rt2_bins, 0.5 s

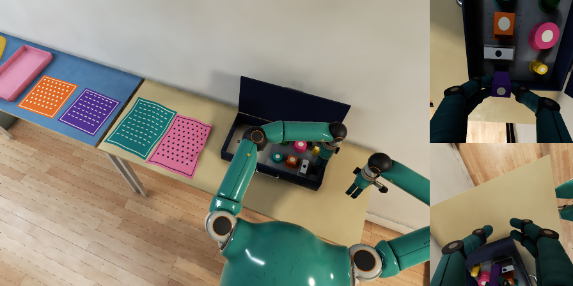R 402 -238 153, 1 0 -100, -90 44 -1, 29, tips 0 -23 146, 12 22 147, -12 23 147. L 501 -94 138, 0 0 -100, 99 -11 0, 25, tips 0 21 145, 12 -21 146, -12 -21 146. Base. Camera -173 132 1329, 47 17 -87, 27 -96 -4

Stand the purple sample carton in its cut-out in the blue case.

0 127 128 128 128 128 128 197 128 128 128 128 128 128 128 128 128 128 127 107 128 128 128 234 128 128 128 128 128 128 128 128 128 128 128 128
